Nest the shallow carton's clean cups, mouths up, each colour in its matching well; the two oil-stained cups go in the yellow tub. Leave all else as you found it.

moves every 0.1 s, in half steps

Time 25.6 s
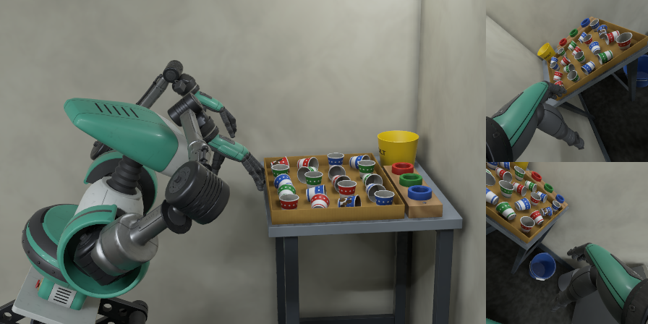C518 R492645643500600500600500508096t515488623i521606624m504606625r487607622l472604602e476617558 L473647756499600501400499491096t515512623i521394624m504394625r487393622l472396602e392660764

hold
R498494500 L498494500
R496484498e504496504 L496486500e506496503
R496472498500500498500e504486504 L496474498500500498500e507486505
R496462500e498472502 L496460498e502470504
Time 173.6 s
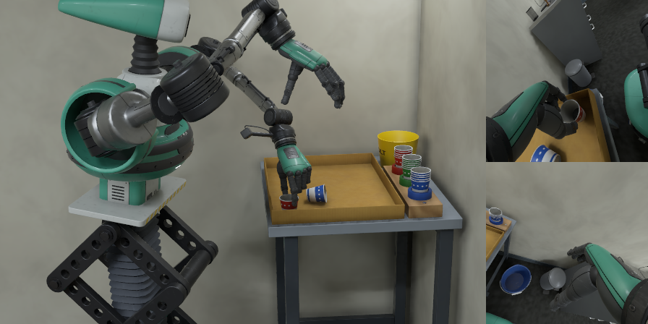C518 R536590620500600500596500472096t515488623i521606624m504606625r487607622l472604602e479566552 L525674690500600500466500594026t515482625i515424626m506457569r490460561l479461556e472591774

L532478517500494500500m500500497r500499498
L547470525500492500500
L560464534500490500500m500499499l500499499e500510500
L571458541500488500500e502510500
L577454544500488500500
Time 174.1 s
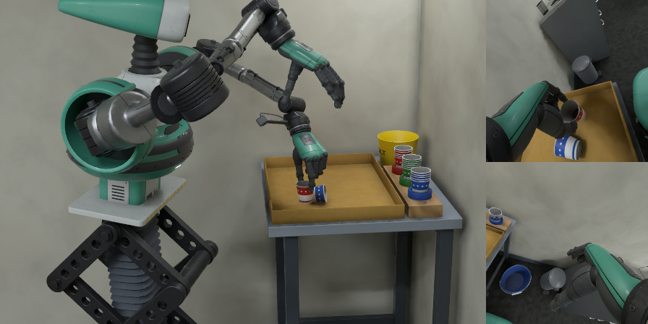C518 R536590620500600500596500472096t515488623i521606624m504606625r487607622l472604602e479566552 L539666697500600500459500591025t515481624i515425625m506456566r490459559l478460554e471592774

L584454550500486500500
L590454553500484500500
L590458555500484500500
L590462557500484500500
L591464559500482498500
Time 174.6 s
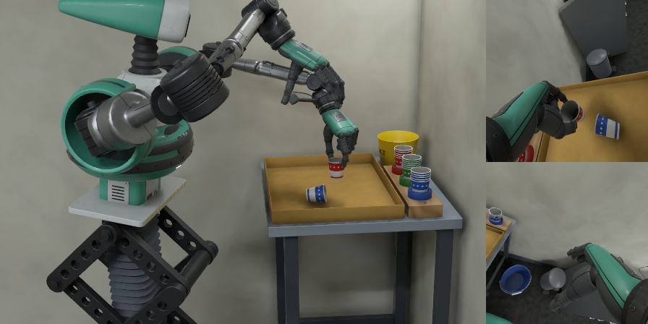C518 R536590620500600500596500472096t515488623i521606624m504606625r487607622l472604602e479566552 L562655711499600500447500585024t515480624i515426625m506456566r490459559l478459554e479594772

L591466561500482498500
L591470561500484500500
L591472561502484500500
L591476561502482498500
L591478561502484498500e561506468
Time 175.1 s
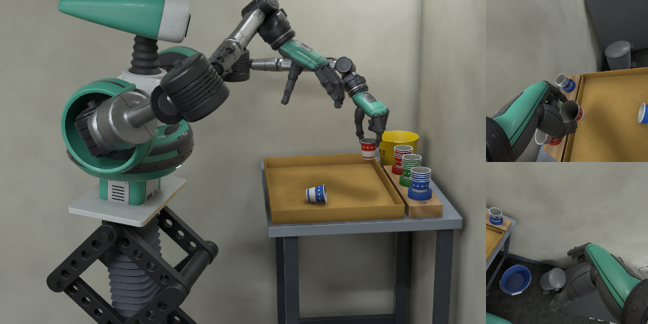C518 R536590620500600500596500472096t515488623i521606624m504606625r487607622l472604602e479566552 L586648727500600499434500575024t515480624i515426625m506456566r490459559l478459554e491597767

L587482561500484500500e564504461
L583484560500486498500e564502457
L574492555502488498500
L567494547502490498500t501495500m500500501
L556498540502490500500i500504500
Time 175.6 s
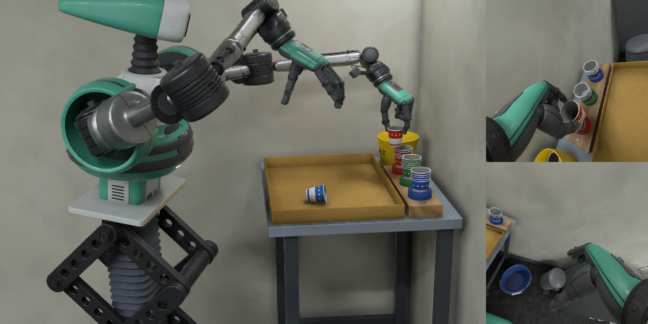C518 R536590620500600500596500472096t515488623i521606624m504606625r487607622l472604602e479566552 L607644742500600499426501567024t515480624i515426625m506456567r490459559l478459554e509598755

L541502532502492500500t501496500r500500501l501500501
L522502518t501497500i500503500
Lt500498499i500502499m500501501
Lm500501502r500500502l500501501
Lt500499500i500501500m500501503l500501502
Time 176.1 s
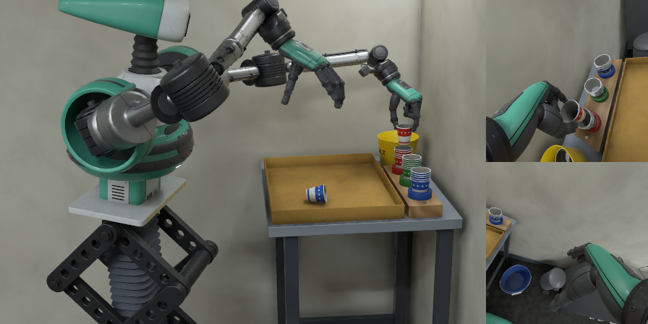C518 R536590620500600500596500472096t515488623i521606624m504606625r487607622l472604602e479566552 L613645746500600499424500564024t515480624i515426625m506456568r490459561l479460555e516598747

Lt500497500i500503500r500501502
Lt500495500i501505500m500500501
Lm500499499r500500499l500499499
hold
L500500500t500497499i500503499
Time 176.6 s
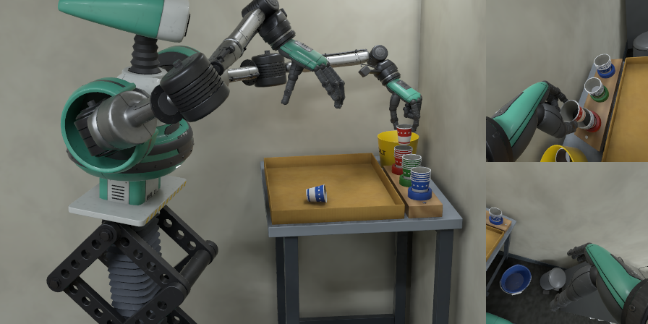C518 R536590620500600500596500472096t515488623i521606624m504606625r487607622l472604602e479566552 L613645746500600499424500564024t515480625i515426626m506456569r490459562l478460556e515598747

L498510502m500500501r500500501l501500501
L498522504t500498500i500502500l501501501
L498538504t500497500i500503500
L500550500t500496500i500504500
L500550500t500499500i500501500
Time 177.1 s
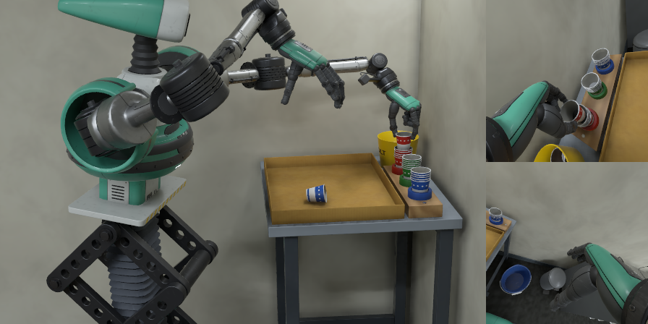C518 R536590620500600500596500472096t515488623i521606624m504606625r487607622l472604602e479566552 L612652747500600499424500564024t515480625i515426626m506456570r490459562l479461556e515601747

L502540500t500501500i500499500l500499500
L500522500t500502500
Lt500502500i500498500
Lt500503500i500497500
L500500500t500506500i500494500
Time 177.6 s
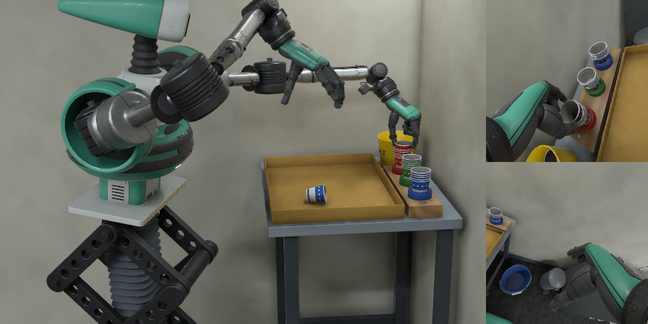C518 R536590620500600500596500472096t515488623i521606624m504606625r487607622l472604602e479566552 L613658747500600499424500564028t515483625i515423626m506456570r490459563l479460556e516603746

Lt500509500i500492500m500500502r500500502l500501501
Lm500500503l500501502
Lt500504500m500500503r500500502l500501502
L498500498r500500502
L487502491500508502500m500500501l500500501
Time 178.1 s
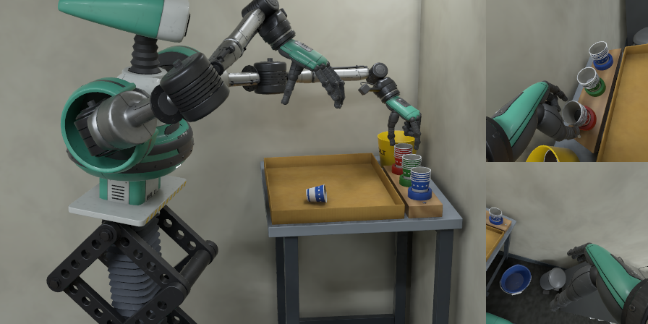C518 R536590620500600500596500472096t515488623i521606624m504606625r487607622l472604602e479566552 L613658747500600499424500565041t515491625i515415626m506456573r490459565l478461559e516603746

L472506485498516504500
L457508476497524508500
L447510471495528511500
L438514464495532511500
L431516459495536513500e474500525
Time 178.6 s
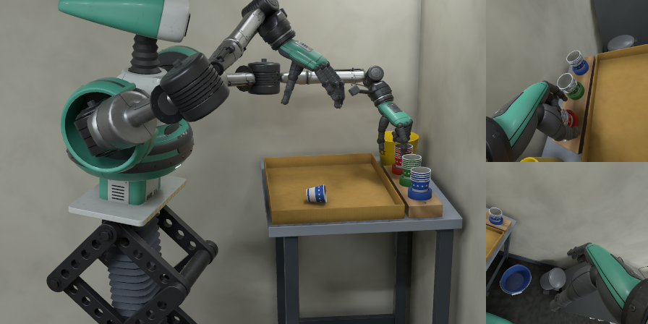C518 R536590620500600500596500472096t515488623i521606624m504606625r487607622l472604602e479566552 L601661740492600498439497579041t515492625i515415626m506456574r490459566l478461559e511604752

L423516456495538515500e474496525
L419516454495538515500
L417520454495538515500
L415520453493538515500
L415520453493538515500
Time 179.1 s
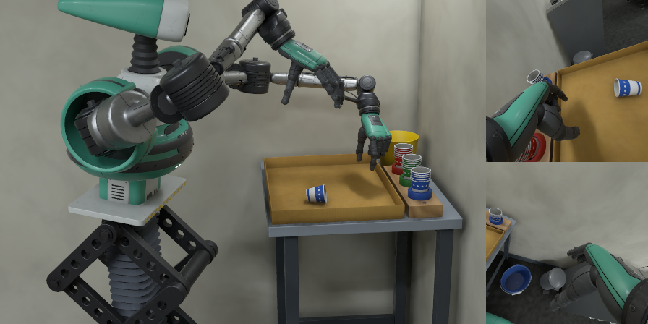C518 R536590620500600500596500472096t515488623i521606624m504606625r487607622l472604602e479565552 L579665729480598499470495595041t515492625i515415626m506456574r490459566l478461559e504604758

L417520452493538515500
L421518454495538513500
L425516455495536513500
L431512459495534515500
L440510462495532513500
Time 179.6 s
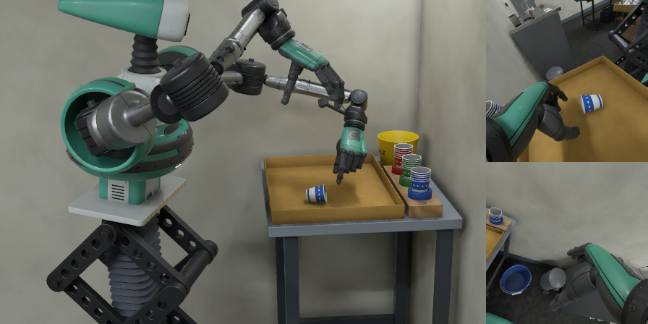C518 R536590620500600500596500472096t515488623i521606624m504606625r487607622l472604602e479565552 L558670717468595504503497600041t515492625i515415626m506456574r490459566l478461559e500605761

L453508469497526510500
L463506476497520508500
L478502486
L492498497498504502500
L500498500
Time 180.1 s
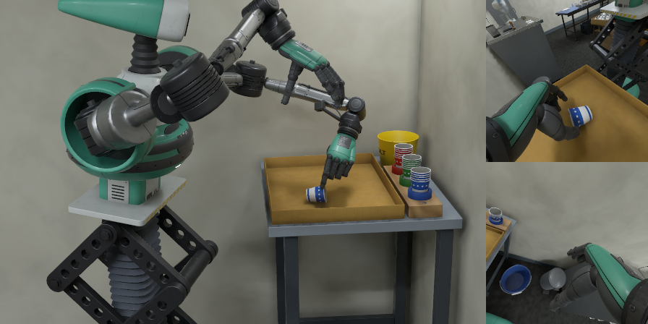C518 R536590620500600500596500472096t515488623i521606624m504606625r487607622l472604602e479565552 L550671712464593507519500598041t515492625i515415626m506456574r490459566l478461559e501606760

hold
hold
hold
L502514500
L502528498e509502493
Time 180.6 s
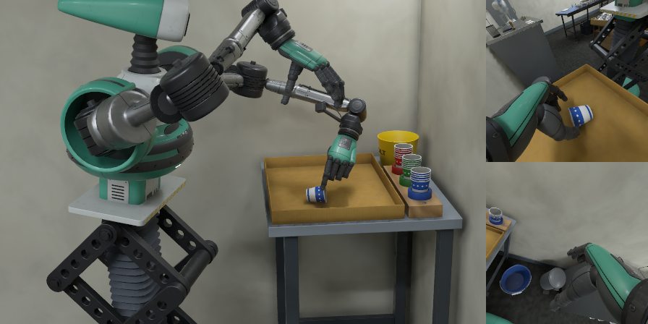C518 R536590620500600500596500472096t515488623i521606624m504606625r487607622l472604602e479565552 L550673712464593506519501598041t515492625i515415626m506456574r490459566l478461559e501607760

L502536498
L502536498t500499500i500502500
L500532500t500493500i500507500
L500522500t500490500i500511500
L500510500t500499500i500501500
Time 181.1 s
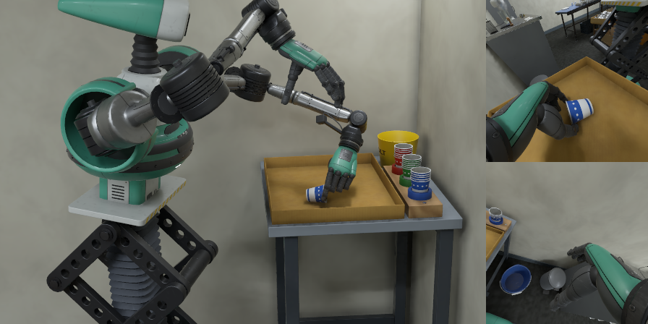C518 R536590620500600500596500472096t515488623i521606624m504606625r487607622l472604602e479565552 L551681712463593506519501598031t515485625i515423626m506456574r490459566l478461559e503609758

Lt500495499i501505499m500500498r500500498l501500499
Lt500495499m500500497r500500497l501500497
L500500500t500494499i500506499m500500497
Lt500494500i500506500m500500497r500500497
Lm500500497r500500497l500500498
